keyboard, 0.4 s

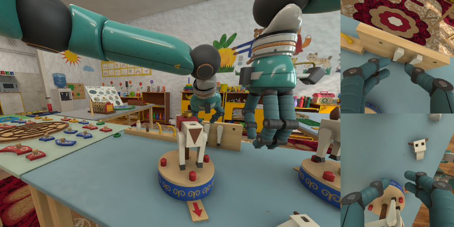R 178 96 230, 0 100 0, -10 0 -99, 25, tips 0 -22 145, 12 20 147, -12 21 146. L 132 120 430, 25 74 62, 97 -20 -15, 24, tips 0 21 145, 12 -20 147, -12 -20 146. Base. Head 6 12. Camera 249, 0 21 98, 100 0 0

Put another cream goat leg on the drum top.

L> d8 f19 w16 q2 x1
